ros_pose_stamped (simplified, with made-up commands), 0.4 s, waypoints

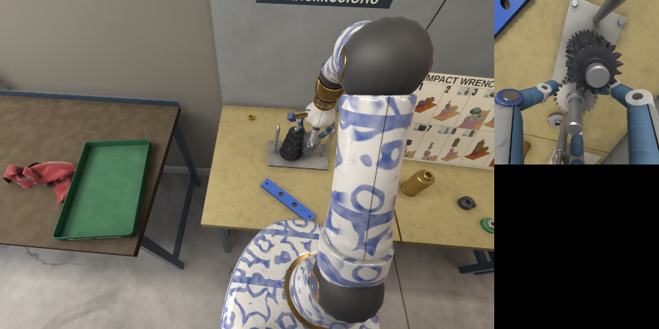R 514 5 811, -2 0 -100, 98 -17 -2, 55, tips 0 -36 146, 30 17 146, -31 19 146. Base. Camera 7 159 1454, 50 6 -86, 12 -99 0
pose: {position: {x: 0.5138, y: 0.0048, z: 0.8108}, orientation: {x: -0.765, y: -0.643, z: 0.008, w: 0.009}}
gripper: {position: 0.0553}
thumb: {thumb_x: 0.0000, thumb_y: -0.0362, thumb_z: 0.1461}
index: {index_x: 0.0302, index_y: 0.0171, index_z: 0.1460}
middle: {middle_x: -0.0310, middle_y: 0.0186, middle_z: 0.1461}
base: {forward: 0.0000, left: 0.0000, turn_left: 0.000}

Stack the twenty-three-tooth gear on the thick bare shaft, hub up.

pose: {position: {x: 0.5154, y: 0.0054, z: 0.8249}, orientation: {x: -0.767, y: -0.642, z: 0.007, w: 0.009}}
gripper: {position: 0.0619}
thumb: {thumb_x: 0.0000, thumb_y: -0.0403, thumb_z: 0.1464}
index: {index_x: 0.0336, index_y: 0.0187, index_z: 0.1463}
middle: {middle_x: -0.0340, middle_y: 0.0204, middle_z: 0.1465}
base: {forward: -0.0002, left: 0.0002, turn_left: 0.000}
